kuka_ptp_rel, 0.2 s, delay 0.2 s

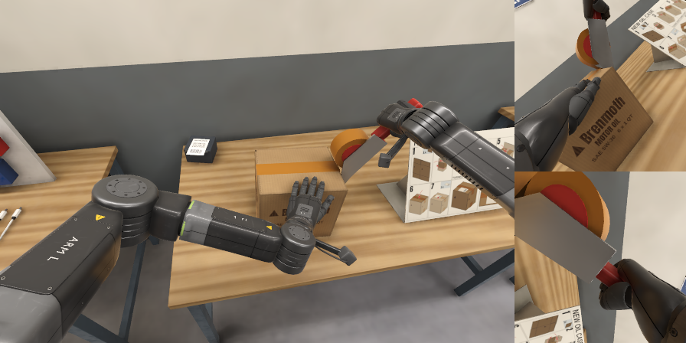R joints 62 52 -56 90 25 -58 -4, 641 -402 1099, 43 -63 -64, 87 49 9, 0, tips 12 60 107, 21 40 78, 5 40 67, -10 35 63, -21 33 61. L joints 72 3 -107 96 4 -72 99, 460 -147 940, 40 -15 -90, -85 31 -43, 30, tips 56 -104 74, 27 -143 97, 4 -154 102, -18 -145 97, -40 -123 84. Torso joints 385. Base. Head 0 43. Camera 74 -5 1482, 72 0 -69, 0 -100 0

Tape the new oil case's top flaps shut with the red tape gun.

R: PTP_REL {A1 -0.04, A2 2.11, A3 0.62, A4 -2.23, A5 2.63, A6 3.14, A7 -3.11}
R: SET_thumb({thumb_x 0.8, thumb_y 1.3, thumb_z -1.2})
R: SET_ring({ring_x 0.5, ring_y -0.5, ring_z -1.1})
L: PTP_REL {A1 0.01, A2 -0.17, A3 0.02, A4 -0.05, A5 0.08, A6 -0.15, A7 -0.07}
L: GRIP(14.7)
SET_base({forward 0.0, left 0.1, turn_left 0.06})
